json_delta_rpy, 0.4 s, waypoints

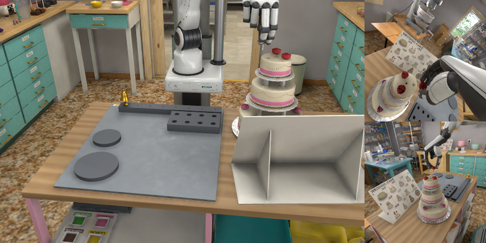R 609 313 367, -1 -1 -100, 99 13 -1, 23, tips 22 45 176, 34 89 178, 9 89 178, -14 61 80, -31 59 73. Base. Camera 1763 181 694, -86 -11 -50, -12 99 -2

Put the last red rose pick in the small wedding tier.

{"arm": {"position": {"x": 4.6, "y": 16.6, "z": -12.8}, "rotation": {"roll": 0.4, "pitch": -0.3, "yaw": 0.0}, "grip": 0.06, "thumb": {"thumb_x": 0.9, "thumb_y": 9.5, "thumb_z": -2.5}, "index": {"index_x": -1.3, "index_y": -3.3, "index_z": -0.9}, "middle": {"middle_x": -0.2, "middle_y": -4.8, "middle_z": -1.7}, "ring": {"ring_x": -0.6, "ring_y": -0.2, "ring_z": -0.3}, "little": {"little_x": 0.0, "little_y": 1.0, "little_z": -1.0}}, "base": {"forward": -0.1, "left": 0.0, "turn_left": 0.0}}
